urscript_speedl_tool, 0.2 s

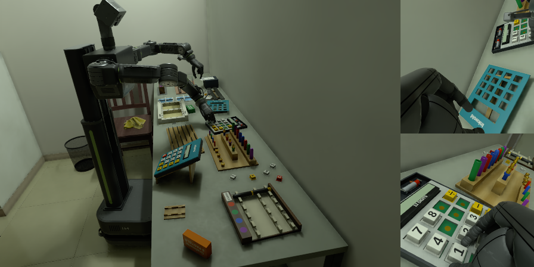R 38 613 1362, 35 93 11, 31 -1 -95, 15, tips 13 19 105, 13 55 105, 6 37 56, -8 35 50, -18 34 45. L -42 431 1670, 0 100 -1, -88 0 48, 13, tips 12 -21 104, 13 -57 106, 6 -36 62, -8 -34 55, -18 -32 50. Base. Camera 640, -3 45 89, 100 7 0

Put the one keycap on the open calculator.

speedl(in_tool([0.004, 0.041, -0.087, 0.13, -0.08, -0.28]), a=5) # right
rq_move(196) # right
set_thumb([0.000, 0.000, 0.000]) # right
set_index([0.000, 0.000, 0.000]) # right
set_middle([0.000, 0.000, 0.000]) # right
set_ring([0.000, 0.000, 0.000]) # right
set_little([0.000, 0.000, 0.000]) # right
speedl(in_tool([-0.002, 0.000, 0.001, 0.00, 0.00, 0.00]), a=5) # left
rq_move(213) # left
set_thumb([0.000, 0.000, 0.000]) # left
set_index([0.000, 0.000, 0.000]) # left
set_middle([0.000, 0.000, 0.000]) # left
set_ring([0.000, 0.000, 0.000]) # left
set_little([0.000, 0.000, 0.000]) # left
set_base([0.000, 0.000, 0.00])
